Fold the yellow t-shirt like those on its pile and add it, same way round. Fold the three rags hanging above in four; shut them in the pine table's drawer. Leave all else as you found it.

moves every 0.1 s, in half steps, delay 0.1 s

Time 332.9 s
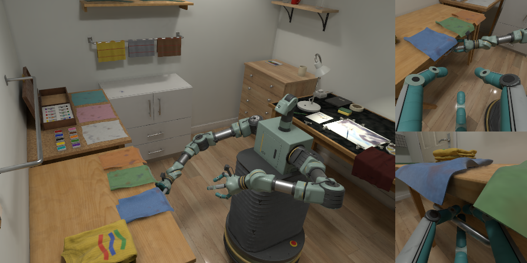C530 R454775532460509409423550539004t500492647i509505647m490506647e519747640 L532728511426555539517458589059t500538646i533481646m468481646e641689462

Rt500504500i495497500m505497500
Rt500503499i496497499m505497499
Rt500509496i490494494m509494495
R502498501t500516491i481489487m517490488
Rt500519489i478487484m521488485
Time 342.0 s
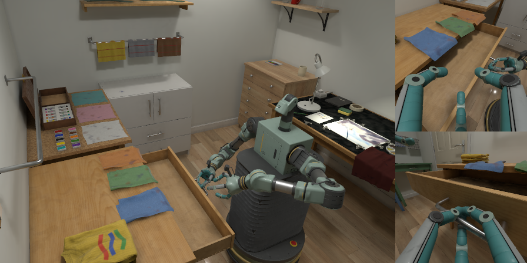C530 R518774565459509409423551540000t500496646i505505646m494506646e569793679 L532728510426555539517458589059t500538646i533481646m468481646e641689462

R522498516
R522498516
R522498516
R520498515
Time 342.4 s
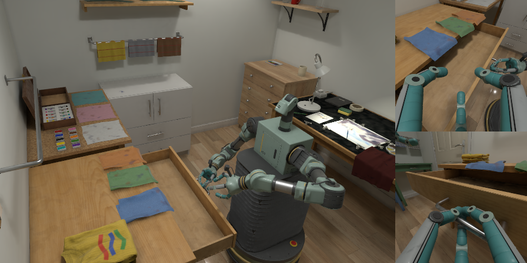C530 R521774566459509409424551540000t500496646i505505646m494506646e571794680 L532728510426555539517458589059t500538646i533481646m468481646e641689462

R520498515
R520498515
R522498516
R522498516
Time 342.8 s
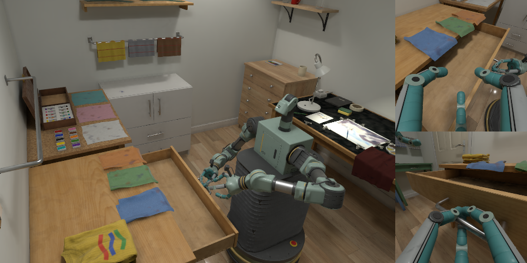C530 R523774567459509409424551540000t500496646i505505646m494506646e574794680 L532728510426555539517458589059t500538646i533481646m468481646e641689462

R522498516
R520498515
R520498515
R520498515
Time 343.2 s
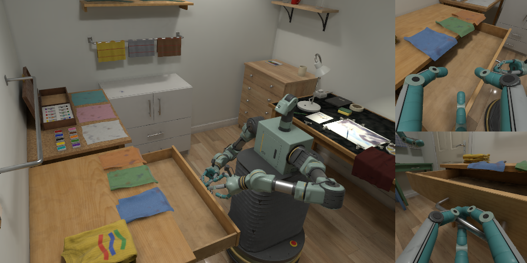C530 R525774568459509409424551540000t500496646i505505646m494506646e576795681 L532728510426555539517458589059t500538646i533481646m468481646e641689462

R522498516
R522498516
R522498516
R522498516
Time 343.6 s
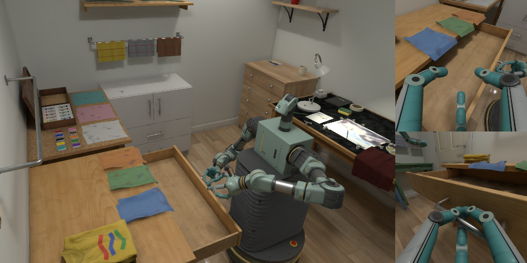C530 R527774569459509409424551540000t500496646i505505646m494506646e579796682 L532728510426555539517458589059t500538646i533481646m468481646e641689462

R518498514
hold
hold
hold
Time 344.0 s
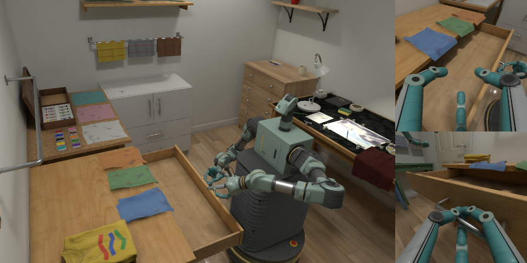C530 R529774570459509409424551540000t500496646i505505646m494506646e581796682 L532728510426555539517458589059t500538646i533481646m468481646e641689462

hold
R508498509t500521485i473482476m526483477e511504499
R510498509t500505494i490492490m511492490e516506497
R511498510t500484500i510504498m491503498e518508496
R511496510t500479501i518508500m484507500e518506496
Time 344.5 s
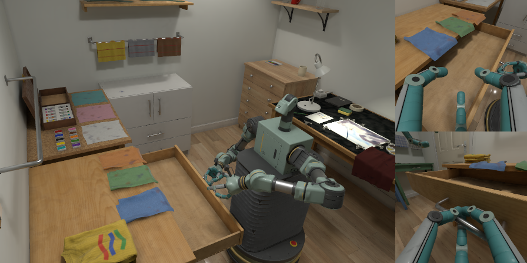C530 R529774570458509409424550540001t500492645i506504645m492507646e583797681 L532729510426555539517458589059t500538646i533481646m468481646e641690462

R513496511t500481501m482507501e520506496
R510496508t500488500m486505500e519506494
R507498504t500497500m495502500e518508491
R505498504m501500500e516508489
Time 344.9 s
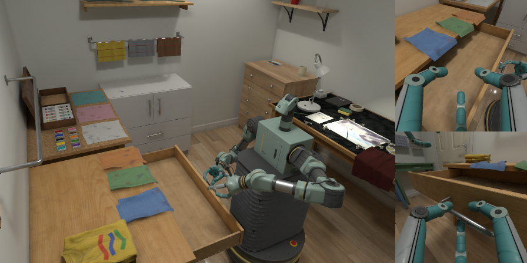C530 R531774572459509409424551540038t500472646i522512646m475514646e586798681 L532728511426555539517458589059t500538646i533481646m468481646e641689462

R505498504e516508489
R507498504t500501500e518508489
R507498504e518508489
R507498504e516506489
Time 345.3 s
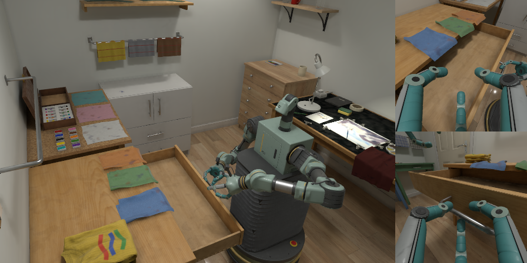C530 R532774572459509409424551540036t500474646i523513646m477513646e589799679 L532728511426555539517458589059t500538646i533481646m468481646e641690462

Re511504493
hold
hold
hold
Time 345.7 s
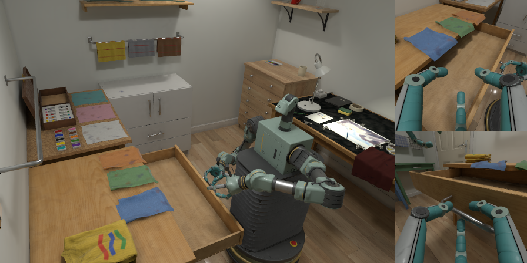C530 R532774572459509409424551540036t500474646i523513646m477513646e591800679 L532728510426555539517458589059t500538646i533481646m468481646e641689462

hold
hold
R501498503
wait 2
R508498513502496501500e505498510
R517498527504492501500e510492527
R517496552506488500500 L499498502
R510492573509484499500 L497498501
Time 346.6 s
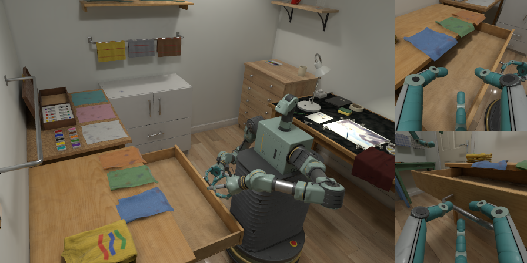C530 R534774575462511408422550538036t500474646i523513646m477513646e592798682 L532728510426555539517458589059t500538646i533481646m468481646e641690462

R490486587511482497500 L497500501500498500500
R476480591511482497500 L496500499
R464472589511482497500 L498502499
R461466586512484496500 L497502497500498500500
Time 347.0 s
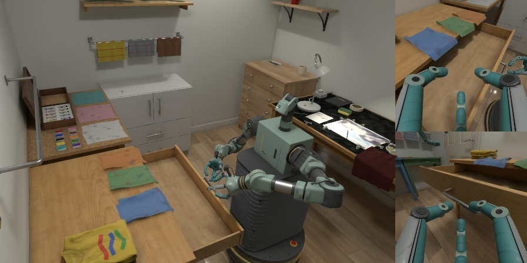C530 R532772589471517406420549534036t500474646i523513646m477513646e583784702 L531729510426555539516458589059t500538646i533481646m468481646e640690462

R459456581514484496500 L497502497
R460446575516486495500 L495502496500498500500
R461432561518488496500 L493504496499496502500
R464420545520492496500 L494506494
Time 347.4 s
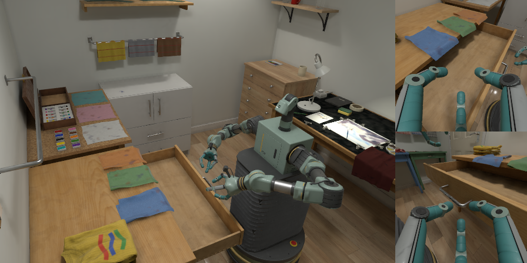C530 R525765601479526406418548531036t500474646i523513646m477513646e571762717 L530730510425555538515458590059t500538646i533481646m468481646e640690462

R463410530522494497500 L492506493500496500500
R463406517522496497500 L492508493500496500500
R459410503523498495500e417418490 L489508490500494500500
R456414494521500494500e416452466 L487512489500494500500
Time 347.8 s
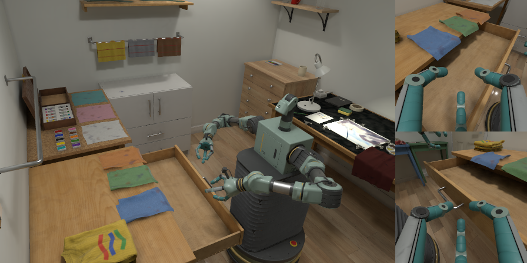C530 R519752605482537409418546535036t500474646i523513646m477513646e559746720 L529731508424555536513458590059t500538646i533481646m468481646e639690462

R452422478520502496500e409486443 L487512489500494500500
R449432462518504497500e404502422 L485512489500494500500
R448442447516506497500 L485512487500494500500
R445448438513508498500 L485514487500492500500
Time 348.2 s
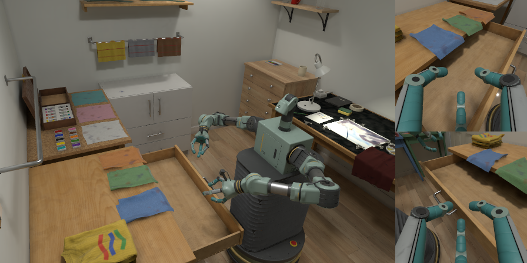C530 R511742600482547413420544540036t500474646i523513646m477513646e545744710 L526733506423555534510458590059t500538646i533481646m468481646e637690463

R440458432513508498500 L485514487
R439466429513508498500 L485514489500492500500
R437476429511508499500 L483512488
R435486428 L483514488499492502500
